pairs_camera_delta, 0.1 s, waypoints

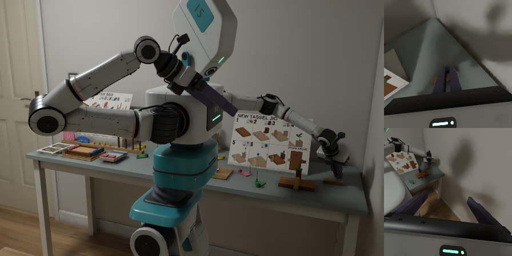R 79 -59 949, 74 53 42, 37 20 -91, 128. L 697 222 1607, 44 70 56, 64 19 -74, 10. Base. Camera 1435, 1 -97 -24

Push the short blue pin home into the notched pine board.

R: position x=+0 y=+0 z=-1 | L: position x=-90 y=-44 z=-20 rotation rx=-0.5 ry=+0.0 rz=-0.3 grip=-10 | base forward=+0 left=+0 turn_left=+0.0
